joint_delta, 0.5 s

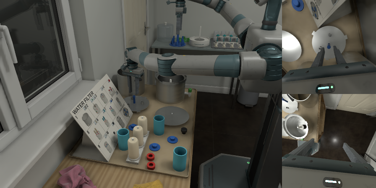R joints 130 66 -108 98 -71 106 -147, 525 -471 404, 0 0 -100, 0 -100 0, 128. L joints 85 0 -92 47 -93 85 -57, 753 -21 108, 0 0 -100, 97 -25 0, 39. Torso joints 703. Base. Camera 362 1202 790, 24 -84 -48, -97 -25 -3

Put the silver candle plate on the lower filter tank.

R500500500499500500500500 L481495494486491481492500 B500500500
